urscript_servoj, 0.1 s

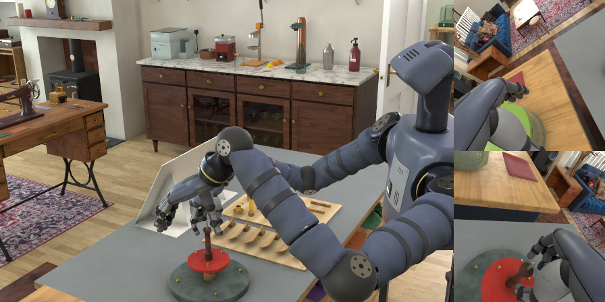R joints 44 29 -29 96 51 -80 14, 604 -149 183, -6 19 -98, 92 40 2, 29, tips 15 17 124, 15 77 125, 6 43 74, -10 41 64, -21 39 59. L joints 80 41 -46 91 68 -93 19, 610 225 392, 0 0 -100, -94 34 0, 96, tips 15 12 123, 21 -106 124, 4 -106 125, -13 -107 122, -28 -104 102. Torso joints 777. Base. Camera 511 1236 930, 2 -94 -35, -100 -1 -3
servoj([0.7636, 0.5059, -0.5049, 1.6684, 0.8863, -1.4022, 0.2375]) # right
rq_move(179) # right
set_thumb([0.015, 0.017, 0.124]) # right
set_index([0.015, 0.077, 0.125]) # right
set_middle([0.006, 0.043, 0.074]) # right
set_ring([-0.010, 0.041, 0.064]) # right
set_little([-0.021, 0.039, 0.059]) # right
servoj([1.4045, 0.7225, -0.7971, 1.5887, 1.1815, -1.6244, 0.3278]) # left
rq_move(0) # left
set_thumb([0.015, 0.012, 0.123]) # left
set_index([0.021, -0.106, 0.124]) # left
set_middle([0.004, -0.106, 0.125]) # left
set_ring([-0.013, -0.107, 0.122]) # left
set_little([-0.028, -0.104, 0.102]) # left
set_torso([0.777])
set_base([0.000, 0.000, 0.0000])

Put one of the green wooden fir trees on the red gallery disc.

servoj([0.8094, 0.5454, -0.4713, 1.7171, 0.9371, -1.4830, 0.2544]) # right
rq_move(177) # right
set_thumb([0.015, 0.016, 0.124]) # right
set_ring([-0.010, 0.041, 0.066]) # right
servoj([1.4051, 0.7219, -0.7974, 1.5908, 1.1810, -1.6256, 0.3299]) # left
